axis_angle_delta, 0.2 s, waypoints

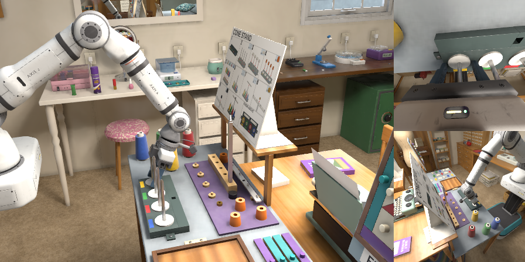R 526 -49 38, -43 2 -90, -5 -100 0, 61. Camera 355 -1150 671, 27 88 -39, 95 -30 -3

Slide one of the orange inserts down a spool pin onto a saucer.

position: 0.4 0.1 1.2; rotation: -0.05 -1.00 0.00 1.1; gripper: 6.2
